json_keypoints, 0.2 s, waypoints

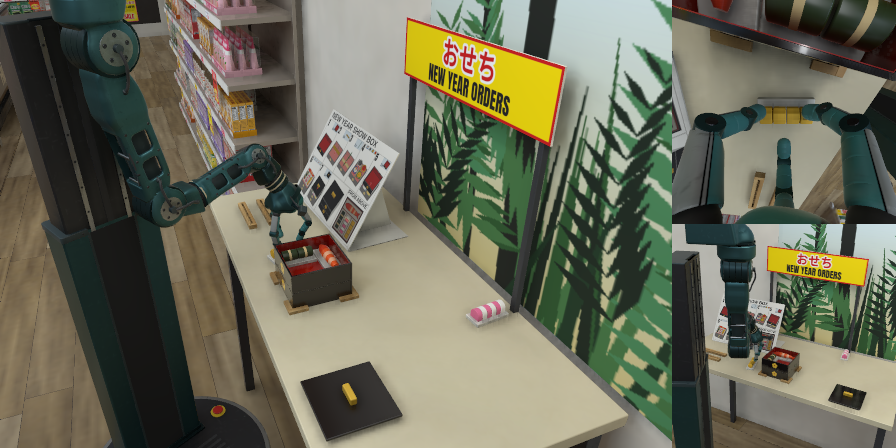R 117 369 61, 0 0 -100, -66 -75 0, 49, tips 0 -33 153, 29 16 153, -28 16 153. Base. Camera 1075 -447 810, -60 63 -49, 73 68 -2
{"arm": {"points": [117.2, 369.1, 181.3, 140.3, 394.7, 61.3, 94.3, 342.9, 61.4], "thumb": [0.0, -33.2, 152.7], "index": [28.6, 16.5, 152.7], "middle": [-28.2, 16.3, 152.7]}, "base": [0.0, 0.0, 0.000]}

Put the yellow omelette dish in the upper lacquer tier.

{"arm": {"points": [117.1, 368.9, 179.3, 140.2, 394.7, 59.3, 94.3, 343.0, 59.2], "index": [28.7, 16.4, 152.7], "middle": [-28.3, 16.2, 152.6]}, "base": [-0.2, 0.0, -0.001]}
